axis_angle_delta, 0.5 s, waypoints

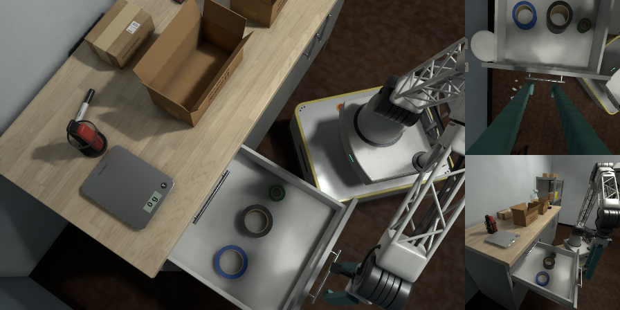R 477 546 143, -4 3 -100, -71 -70 1, 66. Camera 790 447 1377, -7 -29 -96, -98 22 0

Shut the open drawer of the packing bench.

position: -2.8 1.3 -9.8; rotation: 0.84 -0.54 0.01 5.9
